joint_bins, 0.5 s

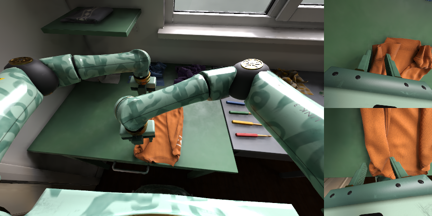R joints 96 -5 -104 102 108 -93 129, 339 95 807, 0 2 -100, 13 -99 -2, 61. L joints 94 23 -96 82 112 -95 88, 561 106 809, 1 -1 -100, -1 -100 1, 37. Torso joints 239. Base. Head 3 55. Camera 182 4 1262, 57 3 -82, 5 -100 0

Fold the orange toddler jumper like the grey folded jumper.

120 126 122 121 119 132 125 143 122 127 128 124 121 133 124 86 128 128 128 128 128 128
